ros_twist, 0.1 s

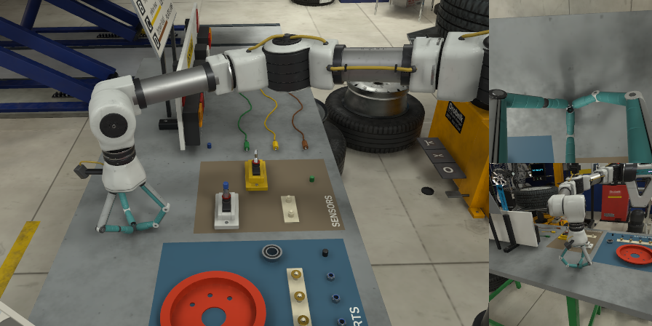R 731 -236 -19, 0 0 -100, -56 -83 0, 8, tips 0 -11 166, 9 5 167, -9 5 167. Base. Camera 526 481 652, -3 -83 -56, -100 5 -1

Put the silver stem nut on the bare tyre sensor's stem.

twist: {linear: {x: 0.000, y: 0.000, z: 0.000}, angular: {x: 0.00, y: 0.00, z: 0.00}}
gripper: {position: 0.000}
thumb: {thumb_x: 0.000, thumb_y: 0.000, thumb_z: 0.000}
index: {index_x: 0.000, index_y: 0.000, index_z: 0.000}
middle: {middle_x: 0.000, middle_y: 0.000, middle_z: 0.000}
cmd_vel: {linear: {x: 0.000, y: 0.000}, angular: {z: 0.00}}
